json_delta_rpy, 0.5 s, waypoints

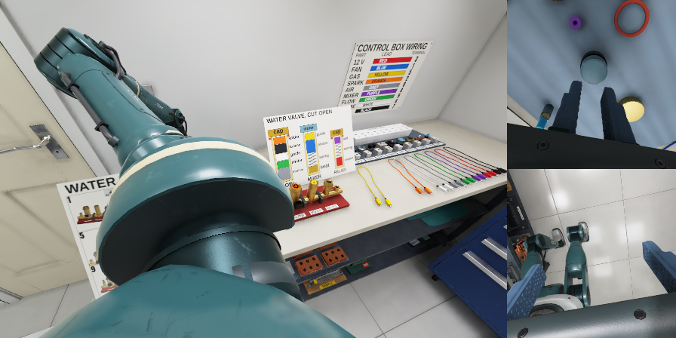R 308 -280 368, 0 0 -100, 0 -100 0, 110. L -11 702 91, 2 -2 -100, 77 63 0, 23. Base. Head 71 38. Camera 57 82 533, 26 74 -62, 95 -33 0

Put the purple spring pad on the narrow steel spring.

{"right": {"position": {"x": 0.1, "y": 0.0, "z": 0.2}, "rotation": {"roll": -0.1, "pitch": 0.0, "yaw": 0.0}}, "left": {"position": {"x": -64.9, "y": 25.3, "z": -35.6}, "rotation": {"roll": 0.1, "pitch": 0.1, "yaw": 0.2}}}
